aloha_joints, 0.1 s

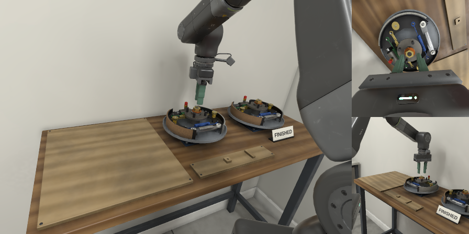R joints -32 42 75 0 63 110, 560 237 132, 0 -1 -100, -98 -22 0, 33. Torso joints 495. Base. Camera -142 242 386, 90 9 -43, 15 -99 9
[-0.562, 0.737, 1.315, -0.004, 1.093, 1.916, 0.30, 0.495, 0.000, 0.000, 0.000]

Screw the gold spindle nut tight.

[-0.558, 0.643, 1.342, -0.001, 1.161, 1.725, 0.30, 0.495, 0.000, 0.000, 0.000]
